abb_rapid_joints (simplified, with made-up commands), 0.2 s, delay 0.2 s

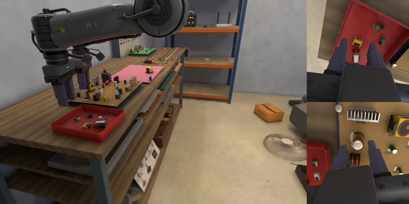R joints 6 -7 -35 74 18 -78 4, 410 0 849, 7 1 -100, 24 -97 0, 37. L joints -13 2 1 101 -47 -87 57, 331 206 878, 1 0 -100, 19 -98 0, 39. Torso joints 626. Base. Camera -104 670 1127, 26 -87 -43, -96 -27 -3
T_ROB_R: MoveAbsJ [5.8,-6.7,-35.1,73.5,18.1,-78.0,3.7], v10, fine, tool0;
T_ROB_R: g_MoveTo 37.3;
T_ROB_L: MoveAbsJ [-13.1,2.2,0.9,101.1,-46.6,-86.7,56.9], v10, fine, tool0;
T_ROB_L: g_MoveTo 38.5;
Set_torso [625.6];
Set_base [0.0,0.0,0.0];

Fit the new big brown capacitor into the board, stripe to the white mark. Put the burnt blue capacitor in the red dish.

T_ROB_R: MoveAbsJ [5.9,-6.6,-35.4,74.0,18.3,-78.6,3.8], v10, fine, tool0;
T_ROB_L: MoveAbsJ [-13.1,2.3,0.8,101.1,-46.6,-86.6,57.0], v10, fine, tool0;
Set_base [0.0,-0.2,0.0];
